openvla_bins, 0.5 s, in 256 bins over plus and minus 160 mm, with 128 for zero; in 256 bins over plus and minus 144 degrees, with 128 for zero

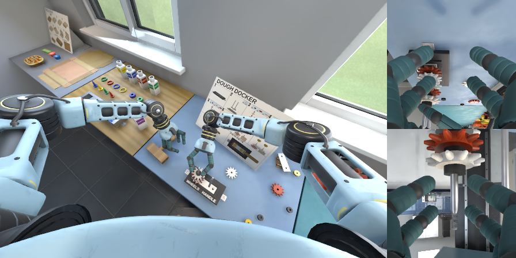R 19 169 560, -29 96 -3, 94 28 -19, 31, tips 18 -24 131, 19 24 131, -19 23 131, -19 -23 131. L -76 78 651, 35 71 61, 56 -69 47, 36, tips 19 26 131, 19 -26 131, -19 -26 131, -19 26 131. Base. Camera 702, 0 -56 -83

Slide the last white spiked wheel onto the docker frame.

182 113 124 130 136 138 71 128 128 128 128 128 128 128 129 128 128 127 128 183 142 129 127 127 124 132 128 137 128 128 119 128 128 119 128 128 138 128 128 128 128
